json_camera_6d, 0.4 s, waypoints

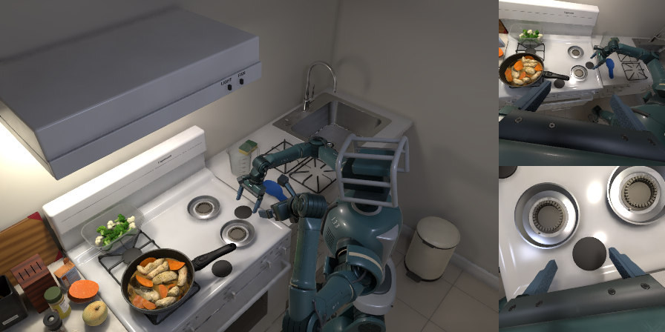R -12 172 1802, -30 85 43, -69 -50 52, 97. L 91 124 1212, -33 11 94, 89 -31 35, 110. Base. Camera 2270, -1 -76 -65
{"right": {"position": [-0.012, 0.172, 1.802], "rotation": [-0.659, 0.137, -0.740, -0.690, -0.502, 0.521], "gripper": 0.097}, "left": {"position": [0.091, 0.124, 1.212], "rotation": [-0.328, -0.945, -0.009, 0.885, -0.310, 0.346], "gripper": 0.110}, "base": [0.000, 0.000, 0.000]}

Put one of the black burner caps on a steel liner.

{"right": {"position": [-0.018, 0.164, 1.814], "rotation": [-0.715, 0.076, -0.695, -0.632, -0.495, 0.595], "gripper": 0.097}, "left": {"position": [0.091, 0.124, 1.212], "rotation": [-0.328, -0.945, -0.009, 0.885, -0.310, 0.346], "gripper": 0.110}, "base": [0.000, 0.000, 0.000]}
